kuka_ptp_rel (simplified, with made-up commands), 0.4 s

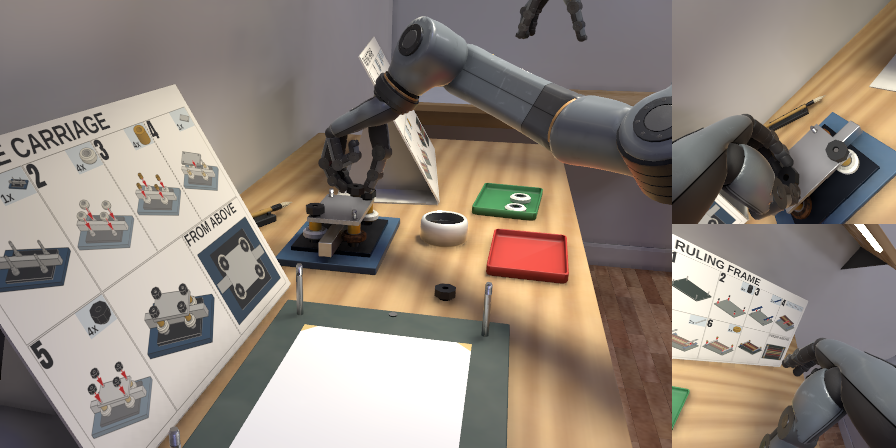R joints 38 53 -33 133 40 -98 62, 528 -143 293, 0 0 -100, 100 0 0, 96, tips 17 -13 122, 29 106 123, 6 107 125, -18 107 121. L joints 3 45 -10 110 19 -74 45, 551 392 108, -1 2 -100, -93 -36 0, 20, tips 18 -29 123, 25 -65 124, 6 -65 125, -14 -43 56. Torso joints 703. Camera -94 1139 395, 64 -69 -34, -74 -68 0

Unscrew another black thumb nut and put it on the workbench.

R: PTP_REL {A1 0.18, A2 -0.09, A3 -0.13, A4 0.05, A5 -0.04, A6 -0.19, A7 0.12}
L: PTP_REL {A1 -22.45, A2 12.73, A3 18.41, A4 6.65, A5 40.23, A6 16.49, A7 -47.46}
L: GRIP(4.8)
L: SET_thumb({thumb_x -0.8, thumb_y -2.2, thumb_z -1.0})
L: SET_index({index_x -0.5, index_y 1.6, index_z -0.9})
L: SET_middle({middle_x 0.0, middle_y 2.1, middle_z -0.2})
